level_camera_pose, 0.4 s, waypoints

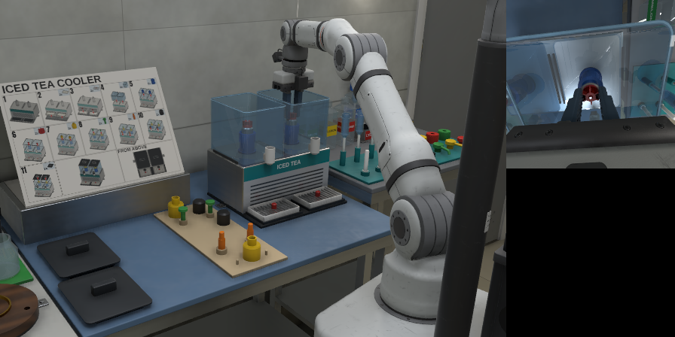R 118 460 1670, -1 100 1, 82 0 57, 25. Camera 691, 1 35 94, 100 -2 0
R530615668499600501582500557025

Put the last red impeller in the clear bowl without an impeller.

R530615668500600500582500557040
